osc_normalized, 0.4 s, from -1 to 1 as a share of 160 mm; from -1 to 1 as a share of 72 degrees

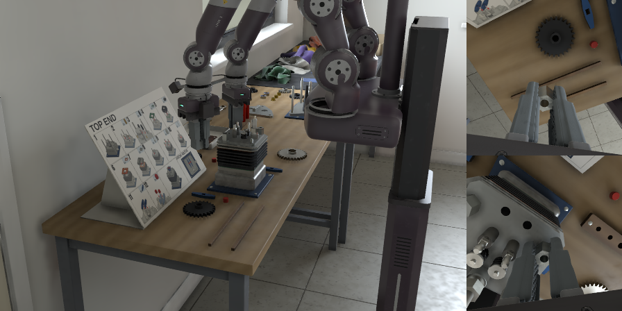R 380 11 171, 0 0 -100, 72 -70 0, 16. L 372 302 213, -1 0 -100, -56 -83 0, 16. Base. Camera -159 1514 694, 32 -88 -36, -94 -34 0

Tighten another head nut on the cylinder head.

[0.002, -0.005, 0.000, 0.004, 0.002, 0.024, 0.44, 0.000, 0.000, 0.000, 0.000, 0.000, 0.000, 1.00, 0.000, 0.000, 0.000]
